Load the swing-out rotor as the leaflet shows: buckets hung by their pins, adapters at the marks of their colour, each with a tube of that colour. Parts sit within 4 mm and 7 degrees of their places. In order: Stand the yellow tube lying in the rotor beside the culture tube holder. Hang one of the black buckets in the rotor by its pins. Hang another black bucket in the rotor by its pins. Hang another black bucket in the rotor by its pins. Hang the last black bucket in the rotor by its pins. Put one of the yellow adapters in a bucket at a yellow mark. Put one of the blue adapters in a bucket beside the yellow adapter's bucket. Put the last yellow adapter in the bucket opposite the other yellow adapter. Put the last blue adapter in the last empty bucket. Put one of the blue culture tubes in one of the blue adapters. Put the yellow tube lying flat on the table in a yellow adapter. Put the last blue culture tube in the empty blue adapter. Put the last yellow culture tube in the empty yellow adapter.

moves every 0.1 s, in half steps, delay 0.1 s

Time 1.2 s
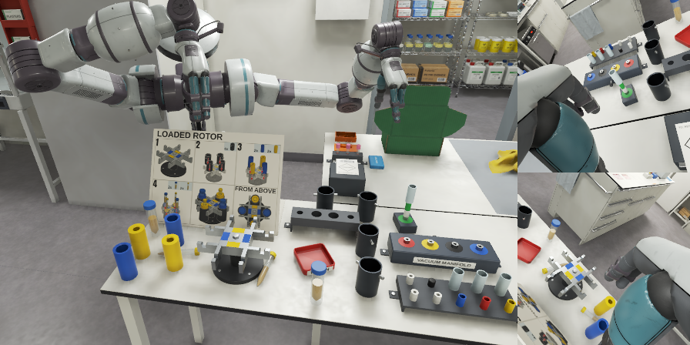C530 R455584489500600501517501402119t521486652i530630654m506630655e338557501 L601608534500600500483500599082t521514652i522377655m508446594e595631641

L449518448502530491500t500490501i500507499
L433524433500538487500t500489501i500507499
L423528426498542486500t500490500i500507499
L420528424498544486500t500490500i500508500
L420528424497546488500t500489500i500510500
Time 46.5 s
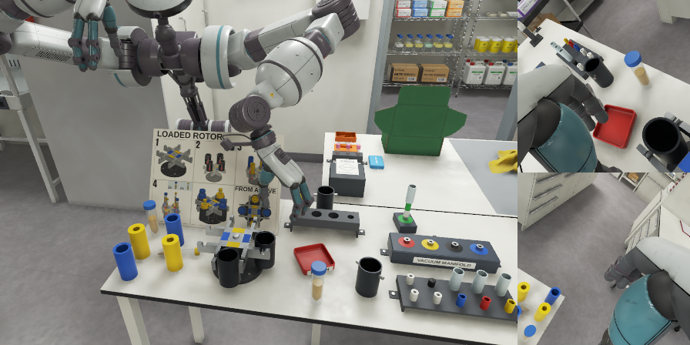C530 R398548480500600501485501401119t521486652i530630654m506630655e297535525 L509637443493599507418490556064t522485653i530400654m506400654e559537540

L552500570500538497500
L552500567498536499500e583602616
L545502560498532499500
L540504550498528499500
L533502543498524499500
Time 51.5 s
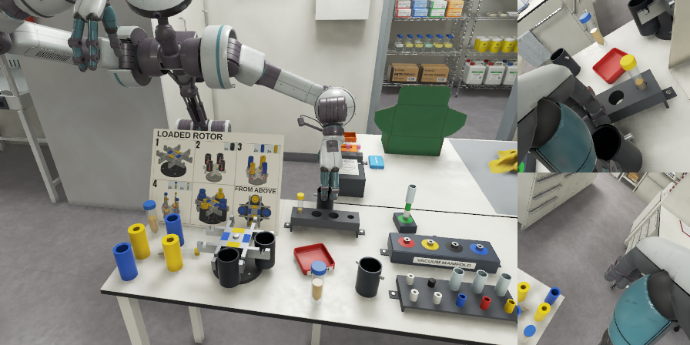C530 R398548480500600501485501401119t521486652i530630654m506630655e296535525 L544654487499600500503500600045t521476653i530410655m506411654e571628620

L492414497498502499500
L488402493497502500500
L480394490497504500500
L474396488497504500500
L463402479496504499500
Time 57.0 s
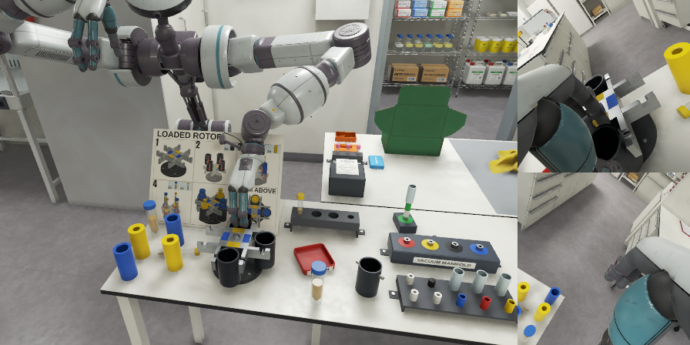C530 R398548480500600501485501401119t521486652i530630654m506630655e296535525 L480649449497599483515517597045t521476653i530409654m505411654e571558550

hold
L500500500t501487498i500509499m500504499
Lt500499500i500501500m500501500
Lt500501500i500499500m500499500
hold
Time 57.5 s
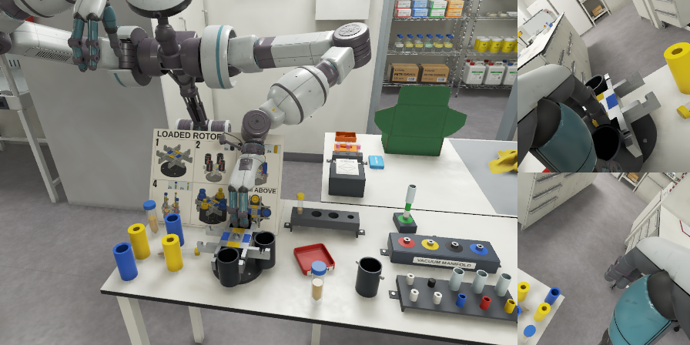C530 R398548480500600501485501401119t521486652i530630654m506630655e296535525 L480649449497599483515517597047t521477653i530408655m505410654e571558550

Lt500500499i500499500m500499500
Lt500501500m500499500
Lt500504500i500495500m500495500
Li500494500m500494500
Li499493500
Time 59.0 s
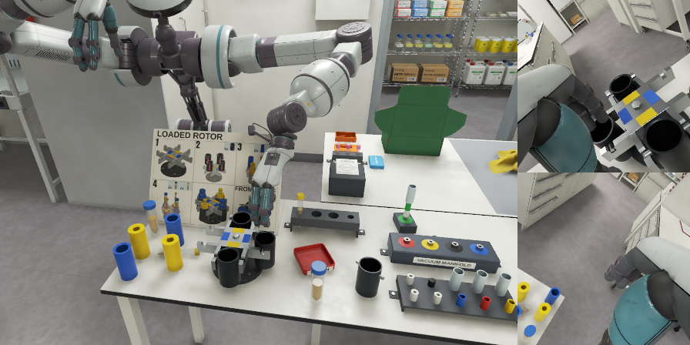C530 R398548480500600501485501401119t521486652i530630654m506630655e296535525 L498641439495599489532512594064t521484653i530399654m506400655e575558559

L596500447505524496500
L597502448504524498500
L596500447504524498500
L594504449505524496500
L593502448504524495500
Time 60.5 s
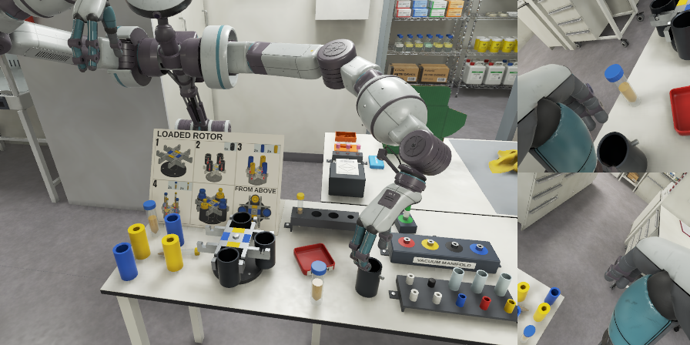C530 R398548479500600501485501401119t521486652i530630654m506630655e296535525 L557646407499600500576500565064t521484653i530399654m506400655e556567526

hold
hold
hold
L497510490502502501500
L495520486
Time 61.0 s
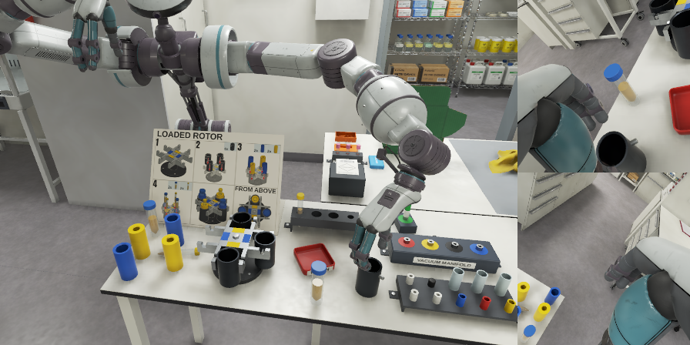C530 R398548480500600501485501401119t521486652i530630654m506630655e296535525 L557646407500600500576500565064t521484653i530399654m506400655e556566526

L494534488
L499540494
L498532499
L499520502
hold
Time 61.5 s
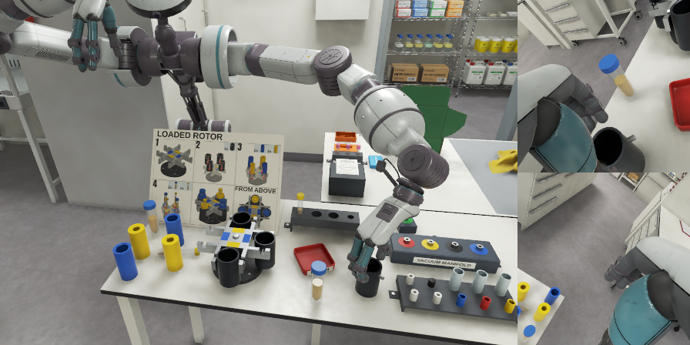C530 R398548480500600501485501401119t521486652i530630654m506630655e296535525 L557654405499600501577500564064t521484653i530399654m506400655e553571522

hold
L500500500
Lt500497500i500504500m500504500
Lt500493500i500507500m500507500
Lt500490500i500510500m500510500
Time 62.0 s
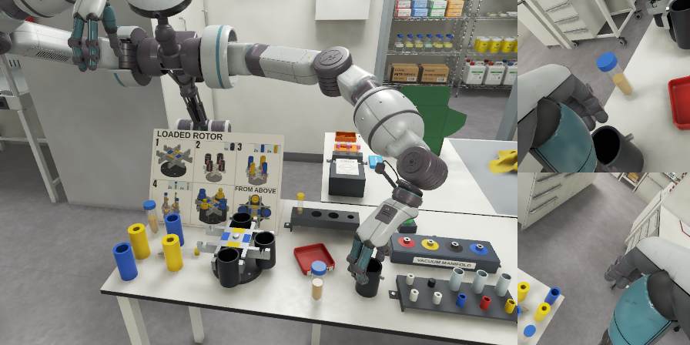C530 R398548480500600501485501401119t521486652i530630654m506630655e296535525 L557655405499600501577500564063t521484653i530400654m506400655e553571522

Lt500489500i500511500m500511500
Lt500500499i501500500m500499500
Lt501493499i500503499m500499499
Lt501483497i500509498m500502498
Lt502479496i499513497m500506498
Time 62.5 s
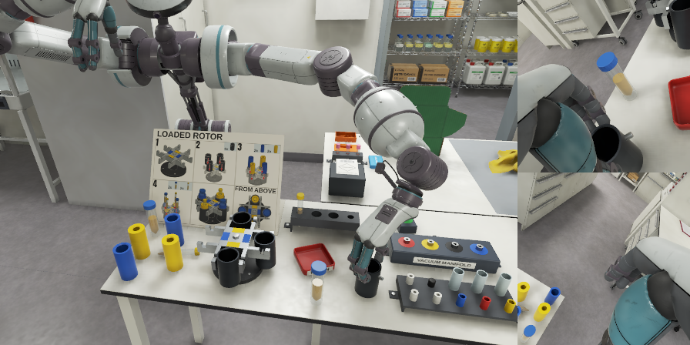C530 R398548480500600501485501401119t521486652i530630654m506630655e296535525 L557655405499600501577500564050t521478653i530407655m506408654e553571522

L500500500
Lt502478496i499517497m500509499
hold
hold
Lm501507498
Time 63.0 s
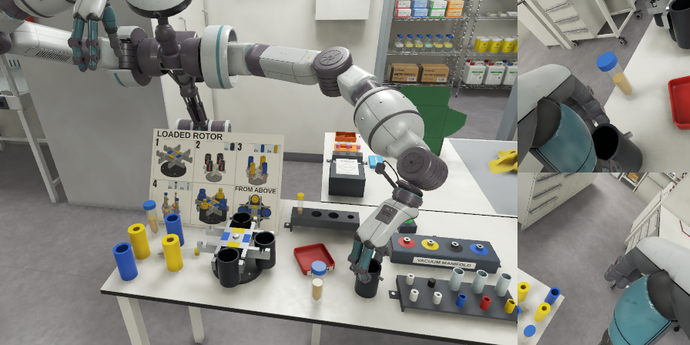C530 R398548480500600501485501401119t521486652i530630654m506630655e296535525 L557655405499600501577500564045t521475653i530409654m505410654e553571522

L500498500
L500476500
L500446500
L493414502500506500500
L484396505501512498500
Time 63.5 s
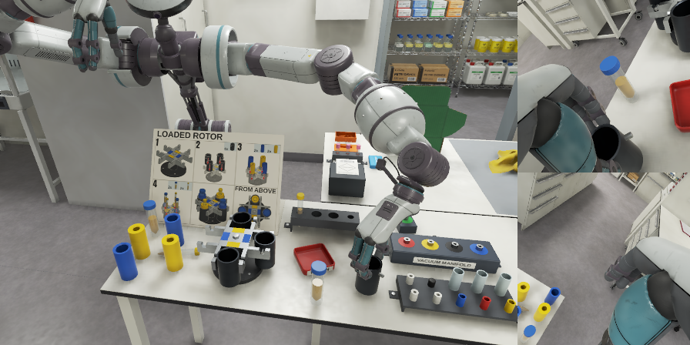C530 R398548479500600501485501401119t521486652i530630654m506630655e296535525 L557650405499600501577500564046t521476653i530409654m506410654e553569523

L472390507502518497500
L463394509502522497500
L441416515504524498500
L419438521505526496500
L402466526504526495500
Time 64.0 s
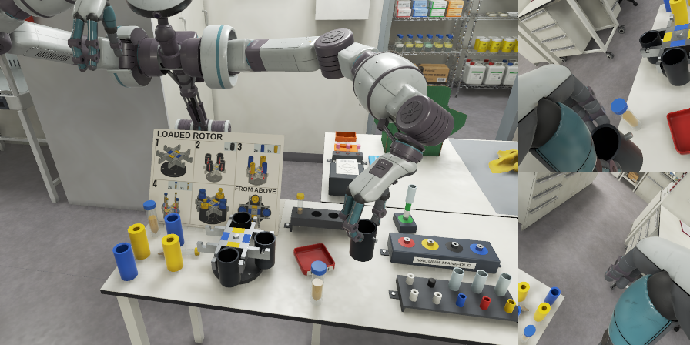C530 R398548480500600501485501401119t521486652i530630654m506630655e297535525 L549625407502600502586498551046t521476653i530409654m506410654e553558524

L395484528502524497500
L394498530502522497500
L393500529501522498500e498478503
L391498527501522498500
L391498530501522498500
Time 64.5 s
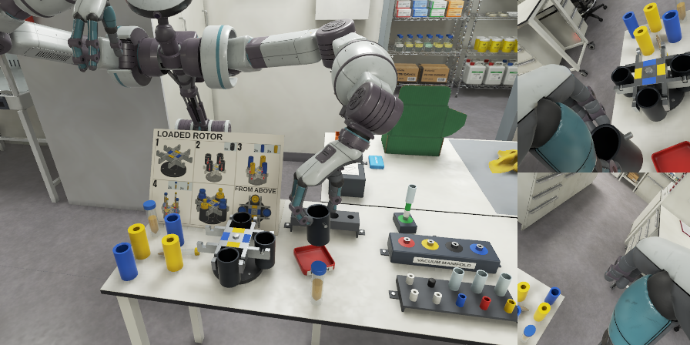C530 R398548480500600501485501401119t521486652i530630654m506630655e296535525 L523621415506600502595493532046t521476653i530409654m506410654e554551527

L391498530502522497500
L391498530502522497500
L393498529500522497500
L393498529500522497500
L394498530501522498500
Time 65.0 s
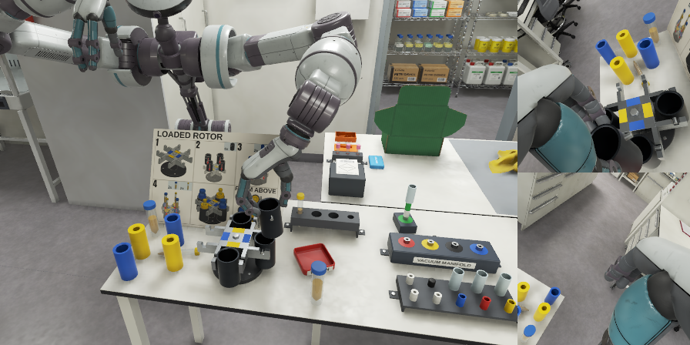C530 R398548480500600501485501401119t521486652i530630654m506630655e297535525 L495621422511599501599489513046t521476653i530409654m506410654e550546525

L391496530501522498500
L391498530500522497500
L391498530500522497500
L403502529500520497500
L416508524500518497500
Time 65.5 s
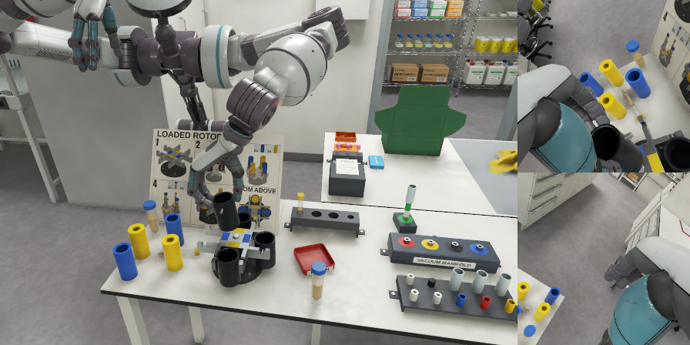C530 R398548480500600501485501401119t521486652i530630654m506630655e297535525 L468620430514599499599486493046t521476653i530409654m506410654e542541518

L439516517501514498500
L461524511500512500500
L484518505
L496508502
hold
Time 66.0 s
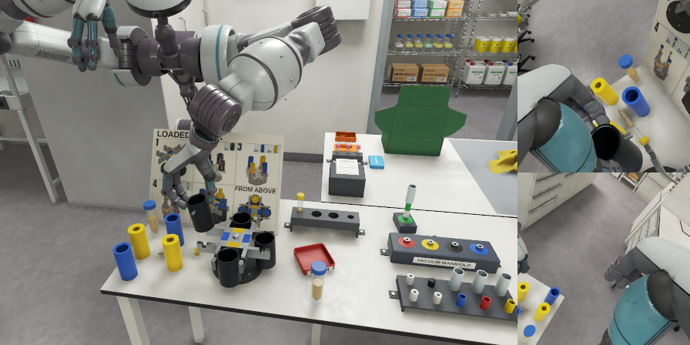C530 R398548480500600501485501401119t521486652i530630654m506630655e296535525 L454625434515599497597484481046t521476653i530409654m506410654e536541513

L502498501t503477495i500515497
hold
hold
hold
hold
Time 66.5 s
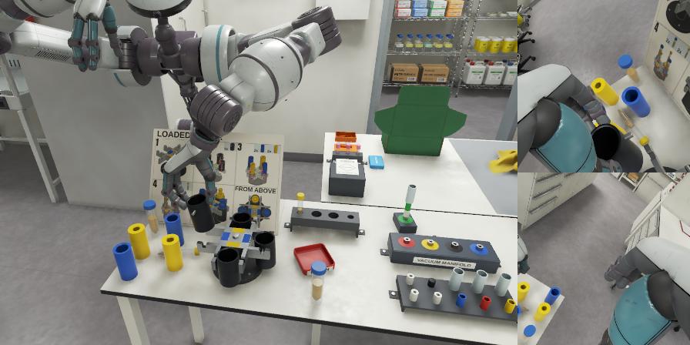C530 R398548480500600501485501401119t521486652i530630654m506630655e296535525 L454625434515599497597485481045t521476653i530409654m506410654e536541513

hold
hold
hold
hold
hold
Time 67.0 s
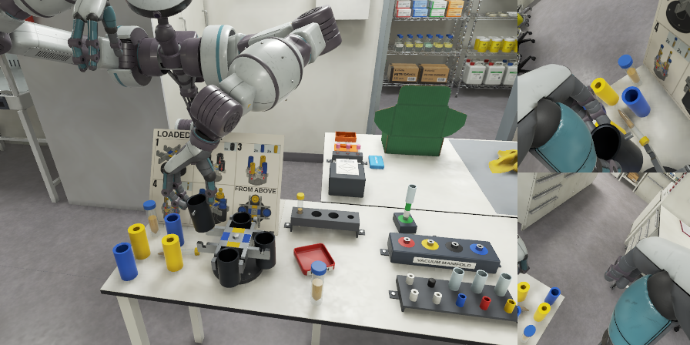C530 R398548480500600501485501401119t521486652i530630654m506630655e296535525 L454625434515599497597485481045t522476653i530409654m506410654e536541513

L502512501498498499500
L506522502498496499500
L506528502
L504524501
L504528501
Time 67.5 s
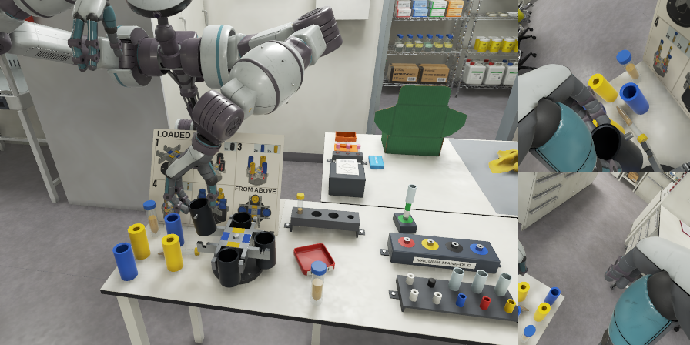C530 R398548480500600501485501401119t521486652i530630654m506630655e296535525 L455628434516599496597484483045t522476653i530409654m506410654e537542513

L506532499
L508544499
L511552499
L511560499
L511558499
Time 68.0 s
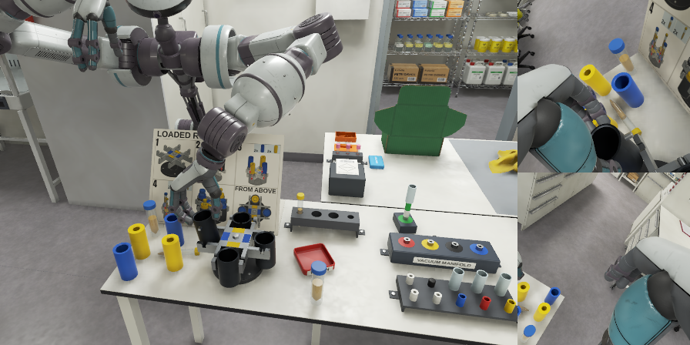C530 R398548480500600501485501401119t521486652i530630654m506630655e296535525 L457638434515599496597484483045t522476653i530409654m506410654e537547512

L508542499
L503526500
L499514502
L499512502
L500506500
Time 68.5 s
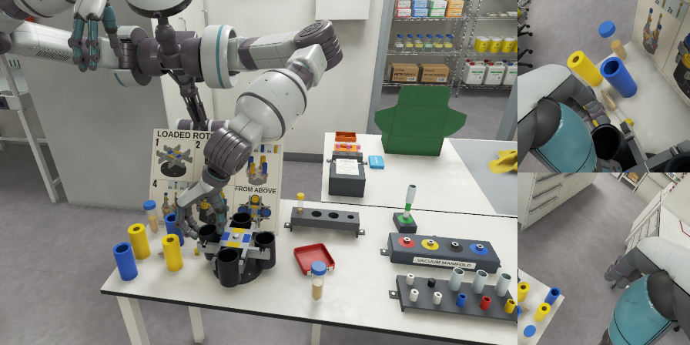C530 R398548480500600501485501401119t521486652i530630654m506630655e296535525 L458648434515599496597484483045t522476653i530409654m506410654e537551510

hold
hold
hold
hold
hold
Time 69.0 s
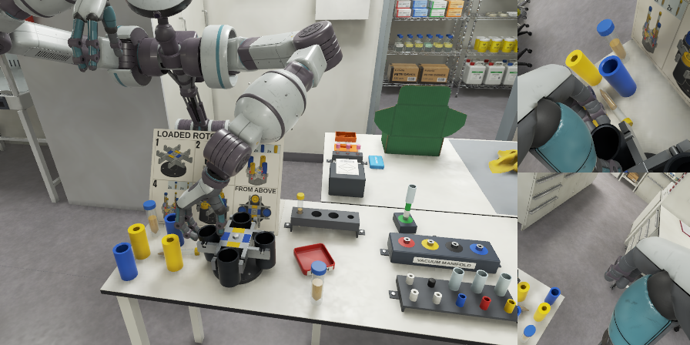C530 R398548480500600501485501401119t521486652i530630654m506630655e296535525 L458649434516599496597484483045t522476653i530409654m506410654e537551510

hold
hold
hold
hold
hold
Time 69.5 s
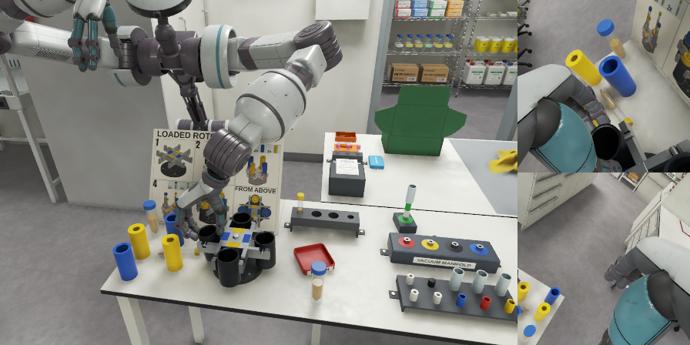C530 R398548480500600501485501401119t521486652i530630654m506630655e296535525 L458649434516599496597484483045t522476653i530409654m506410654e537551510

hold
hold
hold
hold
hold
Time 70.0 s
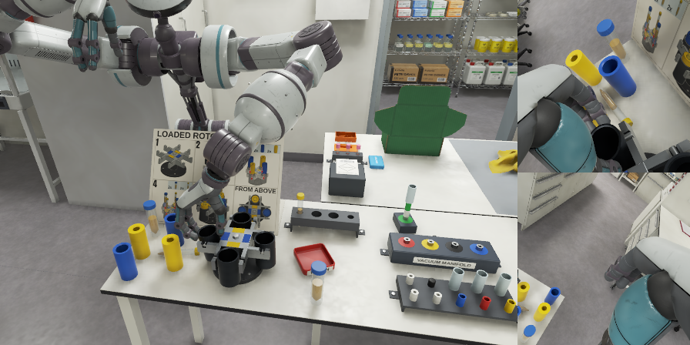C530 R398548480500600501485501401119t521486652i530630654m506630655e296535525 L458649434516599496597484483045t522476653i530409654m506410654e537551510

hold
hold
hold
hold
hold
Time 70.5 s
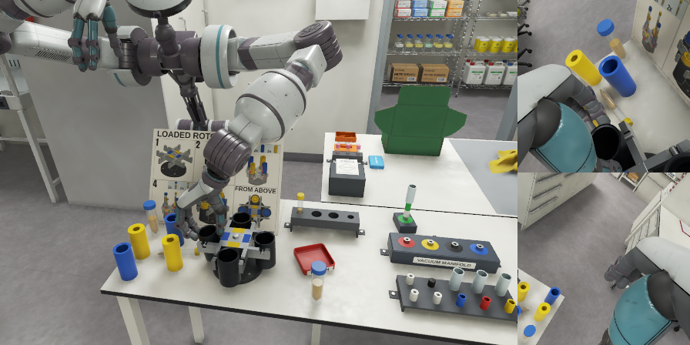C530 R398548480500600501485501401119t521486652i530630654m506630655e296535525 L458649434516599496597484483045t522476653i530409654m506410654e537551510

hold
hold
hold
hold
hold
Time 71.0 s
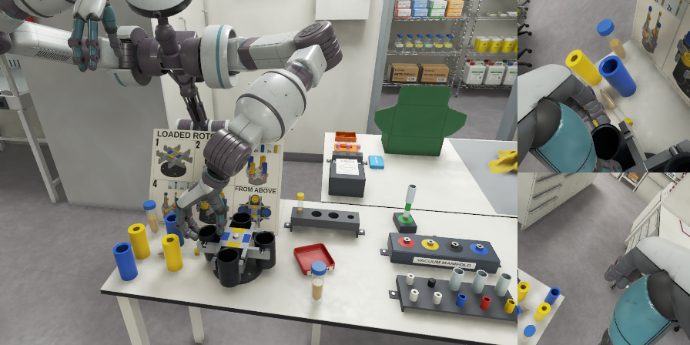C530 R398548480500600501485501401119t521486652i530630654m506630655e296535525 L458649434516599496597484483045t522476653i530409654m506410654e537551510

hold
hold
hold
hold
hold
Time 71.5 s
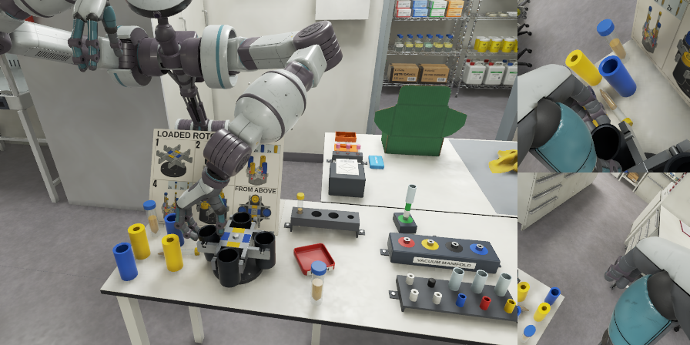C530 R398548480500600501485501401119t521486652i530630654m506630655e296535525 L458649434516599496597484483045t522476653i530409654m506410654e537551510

hold
hold
hold
hold
hold
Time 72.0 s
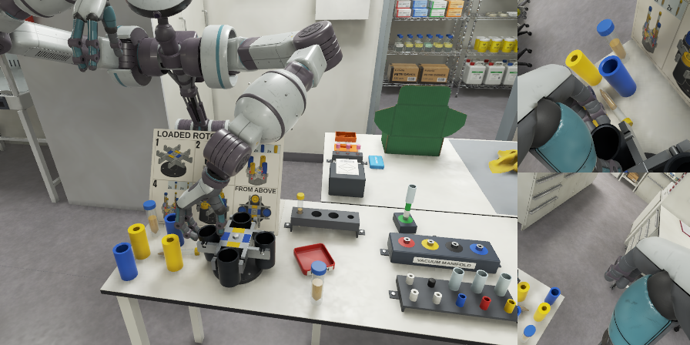C530 R398548480500600501485501401119t521486652i530630654m506630655e296535525 L458649434516599496597484483045t522476653i530409654m506410654e537551510

hold
hold
hold
hold
hold
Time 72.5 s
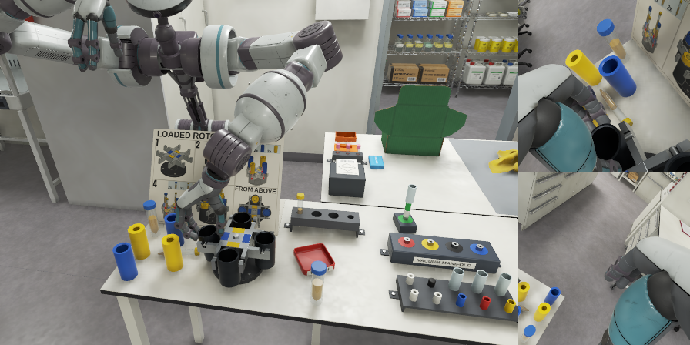C530 R398548480500600501485501401119t521486652i530630654m506630655e296535525 L458649434516599496597484483045t522476653i530409654m506410654e537551510

Lt504477495i499515497
L500502500t503479496i499514497
Lt501491499i499506499m500503499
Lt499500500i501500500m500499500
Lt500501500i500499500
